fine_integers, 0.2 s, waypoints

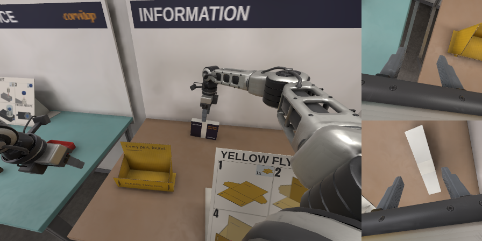R 523 -482 150, 0 1 -100, 56 -83 -1, 70. L 537 92 161, 32 -25 -91, -62 -79 -1, 59. Base. Camera 113 -50 514, 69 -46 -56, -56 -83 0
52313,-48174,15024,-29977,-9191,1,6994,53710,9216,16148,27903,-9696,5918,5937,0,0,0

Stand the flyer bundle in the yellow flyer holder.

52948,-48956,14691,-29835,-9863,-87,7294,53726,9194,16110,27896,-9698,5913,5937,-2,1,2
